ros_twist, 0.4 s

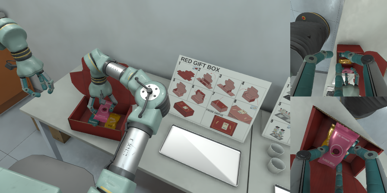R 517 -15 121, -1 0 -100, -5 100 0, 55, tips 0 -38 147, 29 18 146, -30 19 146. L 443 198 216, 0 -21 -98, 82 56 -12, 34, tips 0 25 147, 22 -12 147, -22 -13 147. Base. Camera -18 -334 746, 72 17 -67, 29 -96 6

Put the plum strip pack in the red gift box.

right_twist: {linear: {x: 0.004, y: 0.036, z: -0.007}, angular: {x: 0.00, y: 0.00, z: 0.00}}
right_gripper: {position: 0.053}
right_thumb: {thumb_x: 0.000, thumb_y: 0.000, thumb_z: 0.000}
right_index: {index_x: 0.000, index_y: 0.000, index_z: 0.000}
right_middle: {middle_x: 0.000, middle_y: 0.000, middle_z: 0.000}
left_twist: {linear: {x: 0.000, y: 0.000, z: 0.000}, angular: {x: 0.00, y: 0.00, z: 0.00}}
left_gripper: {position: 0.034}
left_thumb: {thumb_x: 0.000, thumb_y: 0.000, thumb_z: 0.000}
left_index: {index_x: 0.000, index_y: 0.000, index_z: 0.000}
left_middle: {middle_x: 0.000, middle_y: 0.000, middle_z: 0.000}
cmd_vel: {linear: {x: 0.000, y: 0.000}, angular: {z: 0.000}}
